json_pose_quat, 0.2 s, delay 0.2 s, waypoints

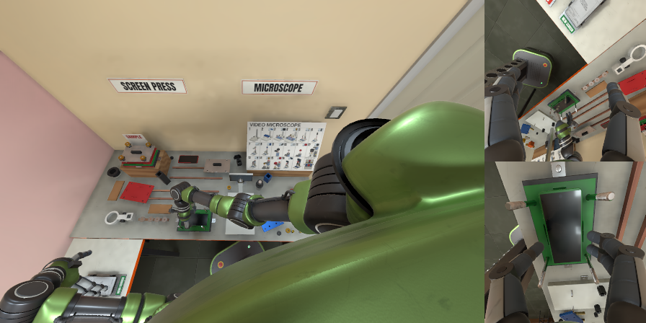R 411 114 82, 1 -1 -100, 87 -50 1, 66, tips 0 -42 145, 12 41 147, -12 41 147. L 320 443 331, 0 0 -100, 98 21 0, 126, tips 0 75 145, 12 -74 147, -12 -74 147. Base. Camera 93 -31 1021, 46 -26 -85, -49 -87 0
{"right": {"position": [0.411, 0.114, 0.082], "rotation": [0.005, 0.865, 0.502, 0.001], "gripper": 0.066, "thumb": [0.000, -0.042, 0.145], "index": [0.012, 0.041, 0.147], "middle": [-0.012, 0.041, 0.147]}, "left": {"position": [0.320, 0.443, 0.331], "rotation": [0.000, 0.630, 0.777, -0.002], "gripper": 0.126, "thumb": [0.000, 0.075, 0.145], "index": [0.012, -0.074, 0.147], "middle": [-0.012, -0.074, 0.147]}, "base": [0.000, 0.000, 0.000]}

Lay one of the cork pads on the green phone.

{"right": {"position": [0.411, 0.114, 0.119], "rotation": [0.006, 0.866, 0.499, 0.005], "gripper": 0.067, "thumb": [0.000, -0.043, 0.145]}, "left": {"position": [0.320, 0.443, 0.330]}}
